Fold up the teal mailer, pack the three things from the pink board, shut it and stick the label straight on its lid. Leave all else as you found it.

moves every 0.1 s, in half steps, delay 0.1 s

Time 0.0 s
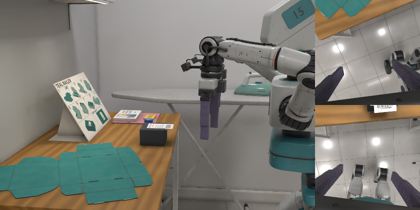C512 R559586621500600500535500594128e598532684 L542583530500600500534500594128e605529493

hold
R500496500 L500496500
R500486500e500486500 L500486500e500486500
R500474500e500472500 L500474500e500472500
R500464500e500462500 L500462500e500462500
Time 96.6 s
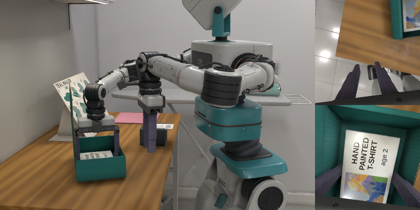C512 R445625572500600500597500526127e472549641 L494594522499600500474500596040e537535460

R502418499
R500416500e496456502
R500446500e498470501
R500482500e499488498
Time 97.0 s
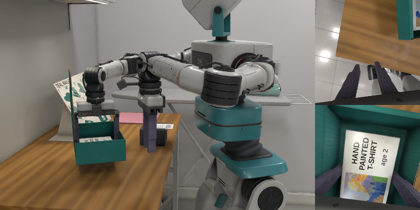C512 R445609572500600500597500526127e471541642 L494594522499600500474500596040e537535460

R500500500500500500500
hold
hold
R500512500 L484502508504516505500
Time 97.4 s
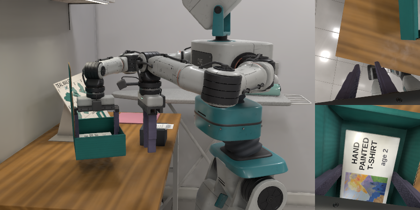C512 R445606572500600500597500526127e471539642 L494594522499600500474500596040e537535460

R500526500 L463506515507536510500
R500540500 L442512523508558516500
R500546500 L427514528510574522500
R500550500 L422514531513580523500
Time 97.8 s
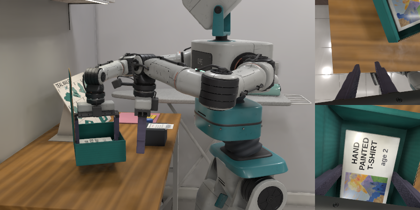C512 R445613572500600500597500526127e471542642 L485596526492599507506494600040e536537461

R502550499 L420514532514582524500
R500542500 L420516532514584524500
R498534501 L422516531512582525500e479522517
R500528500 L428522534512582525500e475522521
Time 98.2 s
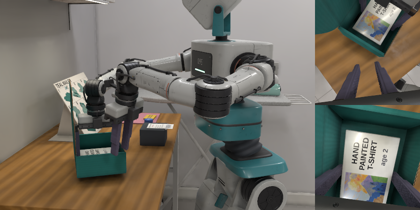C512 R445623572500600500597500526127e472548642 L468599532485596525564491576040e533542464

R500520500 L435530535514580524500
R500512500e500498500 L455532530512564521500
R500508500 L474534524508546516500
L488538512502524510500
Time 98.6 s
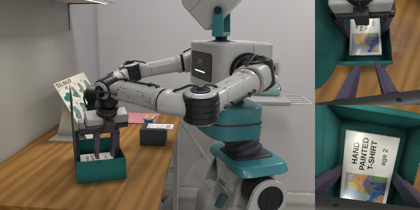C512 R445627572500600500597500526127e472550641 L456606539487590541594498533040e527548469

L497540504
L500526500500500500500
R500500500
R500494500
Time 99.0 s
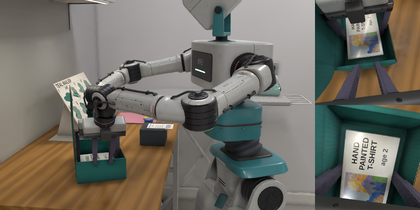C512 R445627572500600500597500526128e472550641 L455611541488589543597500526040e526552471

R500486500
R500472500
R500462500
R500454500
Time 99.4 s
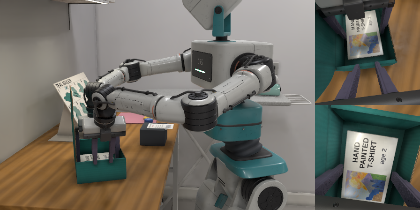C512 R445623572500600500597500526128e472548642 L455611541488589543597500526040e526552471

R500452500
R497468499
R499490498
hold
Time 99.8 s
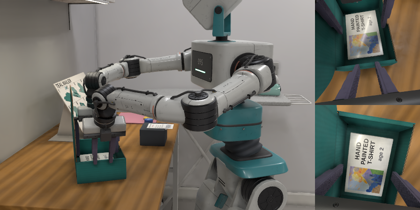C512 R445615572500600500597500526128e471544642 L455611541488589543597500526040e526552471

hold
R500474500 L507484492497500499490
R500446504500500500460 L518458482493500499500
R504430522500506500460e498460528 L548442466479500497500
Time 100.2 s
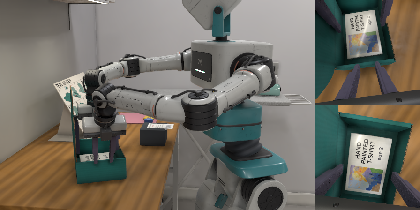C512 R445611572500600500597500526128e471543642 L456609539489590542597500526038e526552470

R509432547500512500460 L583446447463500491500e517442476
R510456582500516500500 L602454436456500486500e520436477
R508484609500518500473 L606462434456498486500
R496504622501520497500 L591474444462498489500
